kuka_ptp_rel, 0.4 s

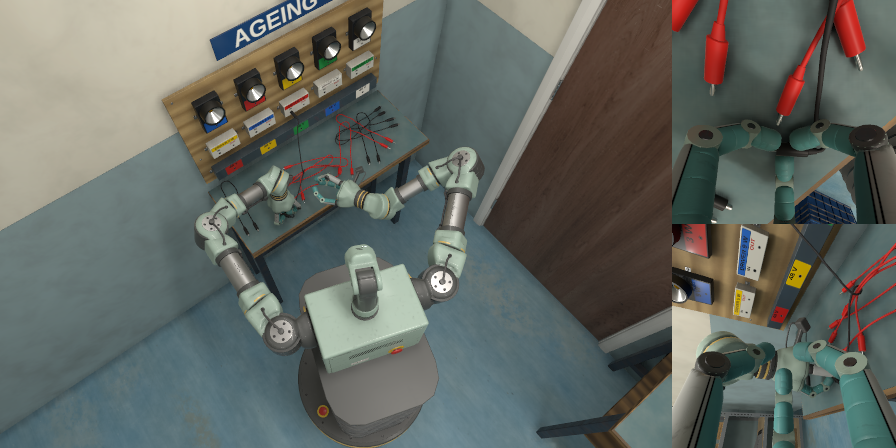R joints 104 39 -125 133 -5 -59 -36, 527 -21 971, 72 67 -17, -26 4 -96, 22, tips 0 -19 147, 16 9 147, -17 9 147. L joints 95 23 -108 86 -110 88 -62, 548 117 798, 0 1 -100, -12 -99 -1, 12, tips 0 15 131, 11 -5 131, -13 -7 132. Torso joints 262. Base. Camera -287 135 2298, 44 -11 -89, -31 -95 -3

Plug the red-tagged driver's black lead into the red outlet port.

R: PTP_REL {A1 -0.06, A2 -0.10, A3 0.04, A4 0.02, A5 0.07, A6 -0.17, A7 0.01}
R: GRIP(21.7)
L: PTP_REL {A1 3.15, A2 0.37, A3 0.61, A4 0.57, A5 1.75, A6 2.49, A7 -1.70}
L: GRIP(0.4)
